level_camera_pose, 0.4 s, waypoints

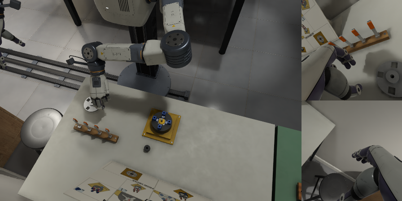R -564 543 520, 0 100 0, -32 0 -95, 96, tips 15 -12 123, 21 106 124, 4 106 125, -13 107 122, -28 104 102. L -268 754 428, 0 100 -1, -1 1 100, 45, tips 15 -17 124, 23 -77 125, 6 -76 125, -10 -40 66, -21 -39 59. Camera 834, -6 87 48, 100 7 0
R359636380500600500468500405096t500500500i500500500m500500500r500500500l500500500 L433689357500600499499501600045t500500500i500500500m500500500r500500500l500500500

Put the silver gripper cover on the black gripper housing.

L417697363500600500490500600046t500501500i500501500m500499500r500500501l500500501
